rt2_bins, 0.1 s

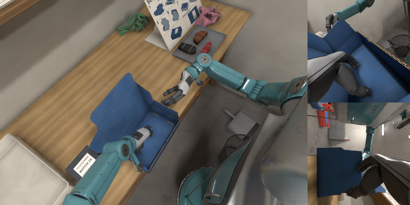R 459 -145 974, 56 70 -46, -48 72 50, 67, tips 15 6 125, 21 85 126, 2 90 126. L 448 41 866, 1 -1 -100, -10 100 -1, 74, tips 16 0 124, 21 -90 125, 4 -89 125. Base. Camera 229 172 1628, 35 -36 -87, -81 -58 -8

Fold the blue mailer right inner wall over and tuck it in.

0 132 136 127 125 128 124 74 128 128 128 128 129 127 128 128 128 128 128 128 128 128 128 67 128 128 128 128 128 128 128 128 128 128 128 128
